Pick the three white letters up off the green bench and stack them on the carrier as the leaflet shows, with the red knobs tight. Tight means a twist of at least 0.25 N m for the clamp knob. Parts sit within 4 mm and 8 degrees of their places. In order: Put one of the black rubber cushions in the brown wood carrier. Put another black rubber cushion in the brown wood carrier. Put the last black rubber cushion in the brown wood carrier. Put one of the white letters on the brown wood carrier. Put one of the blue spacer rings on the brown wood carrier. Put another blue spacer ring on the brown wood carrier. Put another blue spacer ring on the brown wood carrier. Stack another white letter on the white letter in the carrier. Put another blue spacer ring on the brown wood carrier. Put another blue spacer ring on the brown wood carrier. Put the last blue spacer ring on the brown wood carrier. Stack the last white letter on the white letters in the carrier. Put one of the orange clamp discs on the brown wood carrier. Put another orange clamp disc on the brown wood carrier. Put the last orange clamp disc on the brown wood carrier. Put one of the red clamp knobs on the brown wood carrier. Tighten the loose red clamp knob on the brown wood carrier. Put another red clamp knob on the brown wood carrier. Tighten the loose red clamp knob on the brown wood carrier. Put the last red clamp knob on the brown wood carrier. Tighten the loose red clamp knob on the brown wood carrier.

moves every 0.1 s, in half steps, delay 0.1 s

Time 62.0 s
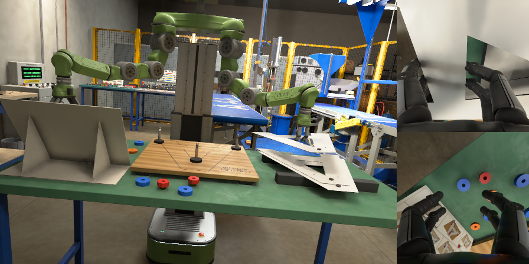C512 R351559546500600500552500585072t518456647i518544647m482544647r482456647e404503603 L635572581501599512497512401066t519500638i518418642m482419643r482498639e574523620

hold
hold
L489484501
L478480498
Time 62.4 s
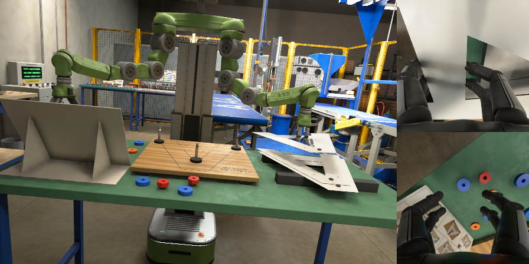C512 R351559546500600500552500585072t518456647i518544647m482544647r482456647e404503603 L635572581501599512497512401066t519500638i518417642m482419643r482498639e574522620

L462472493
L446464488497502500500
L427458483
L414458480498500503500
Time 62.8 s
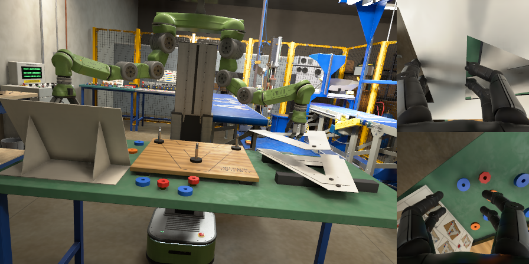C512 R351559546500600500552500585072t518456647i518544647m482544647r482456647e404503603 L626568578501599512497512401066t519500638i518417642m482419643r482498639e570522620

L407460479
L405466478
L403474477498500503500
L403482477
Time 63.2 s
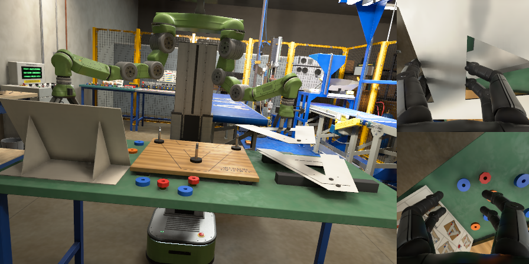C512 R351559546500600500552500585072t518456647i518544647m482544647r482456647e404503603 L606562573500599513497513401066t519499638i518417642m482419643r482498639e560520623

L401488477499500504500
L401492477
L402494478498502503500
L404494479
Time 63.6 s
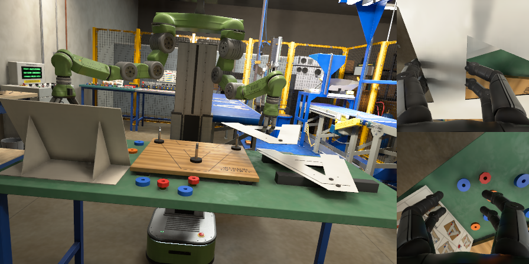C512 R351559546500600500552500585072t518456647i518544647m482544647r482456647e404503603 L586562567499599514496514401066t519499638i518417642m482419643r482498639e553518625

L404492479496500505500
L403492481
L401492483498500503500
L403492487498500503500
